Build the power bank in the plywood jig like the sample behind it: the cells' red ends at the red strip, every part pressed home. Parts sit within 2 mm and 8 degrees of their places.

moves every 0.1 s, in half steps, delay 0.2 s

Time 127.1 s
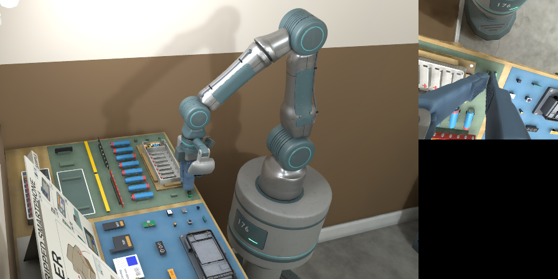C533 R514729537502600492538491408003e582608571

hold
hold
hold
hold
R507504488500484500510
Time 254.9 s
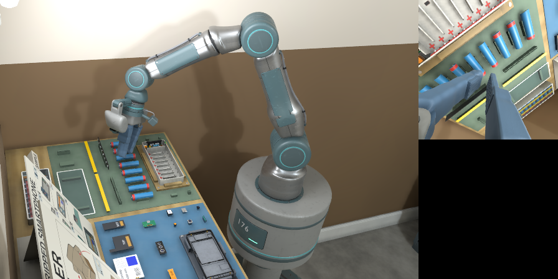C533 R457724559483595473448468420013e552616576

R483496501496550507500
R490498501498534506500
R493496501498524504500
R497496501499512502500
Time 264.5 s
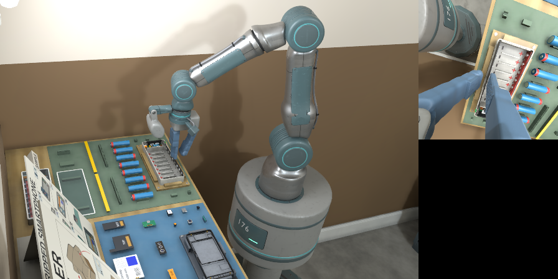C533 R500724566500600500408500461013e580608574

hold
R501508503
R501518507
R501520507
R500514504
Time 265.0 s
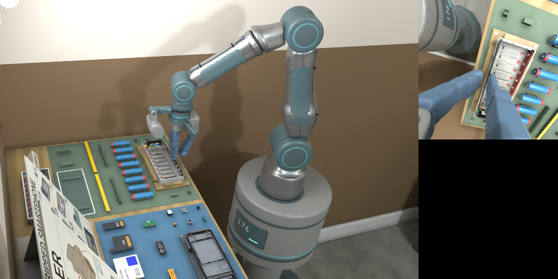C533 R500726567500600500408500461013e579608574

R500514504500500500500
R500518504
R500518504
hold
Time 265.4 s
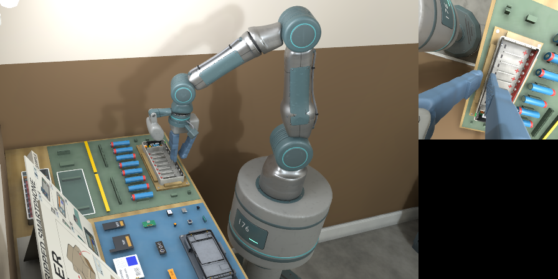C533 R500728567500600499408499461013e577608575

hold
R503500499
R506486490
R520484458
R534488428
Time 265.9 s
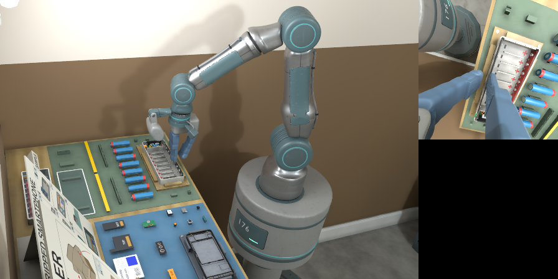C533 R500728567500600499408500461013e578608574

R542496414
R540500415
R530506432
R520514456
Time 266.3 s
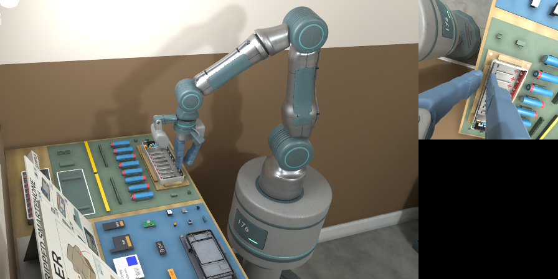C533 R507726552500600501408500461013e583608572

hold
R503502503
R498498510
R498498510
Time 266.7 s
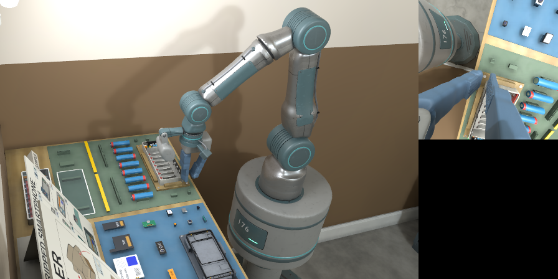C533 R510729544500600500408500461013e582608571

R497498507
R499498508
hold
hold
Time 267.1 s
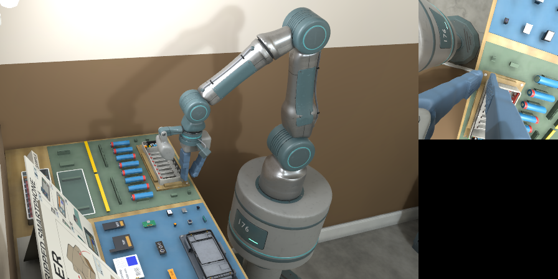C533 R510729545500600500408500461013e582608572

hold
R499498502
R501496498
R502486496
R502476501
